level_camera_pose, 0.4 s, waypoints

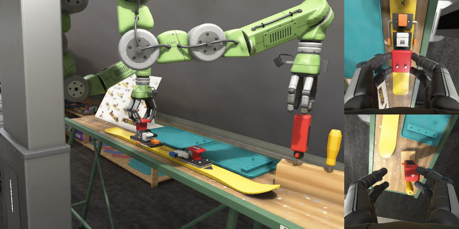R 370 138 843, -2 100 0, 55 1 83, 61, tips 18 -38 146, 18 39 146, -18 39 146, -18 -39 146. L -117 284 1249, 0 100 0, -75 0 -66, 37, tips 19 26 146, 18 -27 146, -18 -27 146, -18 26 146. Base. Camera 1249, 1 20 98, 100 -4 0
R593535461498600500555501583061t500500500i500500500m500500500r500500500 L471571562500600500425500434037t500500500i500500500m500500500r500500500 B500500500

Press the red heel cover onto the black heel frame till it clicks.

Rt500499500 L471574562500600500425500434022t499465483i500549472m500549472r500451472
